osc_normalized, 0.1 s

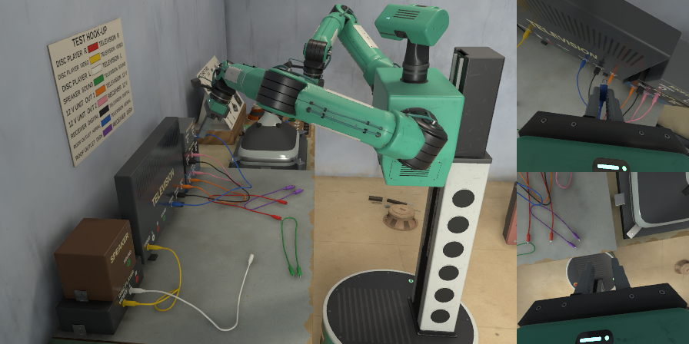R 374 -198 270, 15 0 -99, 0 -100 0, 30. L 700 49 267, 46 16 -87, 31 -95 -1, 12. Base. Camera 357 1402 809, 11 -89 -44, -99 -11 -2

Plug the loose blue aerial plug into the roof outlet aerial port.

[0.000, -0.002, 0.000, 0.000, 0.000, 0.000, 0.46, 0.027, -0.149, -0.025, 0.000, 0.004, -0.067, 1.00, 0.000, 0.000, 0.000]
